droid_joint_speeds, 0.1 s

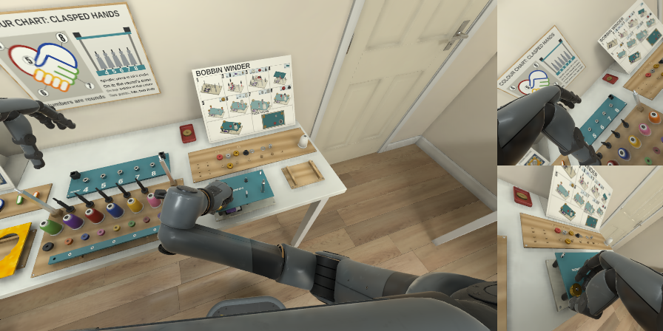R joints 21 0 -65 97 -20 -113 98, 424 64 74, 1 0 -100, 81 -59 1, 27, tips 17 22 124, 26 70 125, 6 61 121, -13 40 66. L joints 3 58 22 130 59 -96 24, 478 400 324, 0 1 -100, -100 -1 0, 96, tips 17 13 122, 29 -106 123, 6 -107 125, -18 -107 121. Torso joints 703. Base. Head -5 52. Camera 123 -6 645, 62 -5 -79, -9 -100 0

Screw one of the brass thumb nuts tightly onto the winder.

[0.00, 0.10, -0.03, 0.11, 0.06, 0.10, -0.17, 0.66, 0.004, 0.021, -0.004, 0.000, 0.000, 0.000, 0.000, 0.016, 0.001, 0.000, 0.000, 0.000, 0.01, 0.01, -0.01, 0.00, 0.00, 0.00, 0.01, 0.00, 0.000, 0.000, 0.000, 0.000, 0.000, 0.000, 0.000, 0.000, 0.000, 0.000, 0.000, 0.000, 0.000, 0.000, 0.000, 0.00, 0.00, 0.00]
